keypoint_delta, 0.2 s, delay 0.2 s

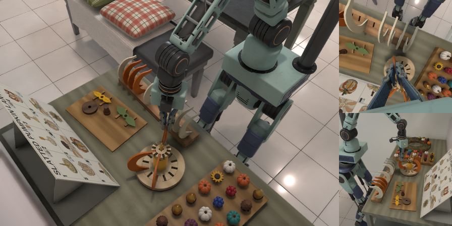R 35 786 563, 0 100 0, 98 0 -21, 4. Base. Camera 939, 4 79 61, 100 -6 0

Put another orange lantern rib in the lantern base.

R500510502505500498496500500 B500500500
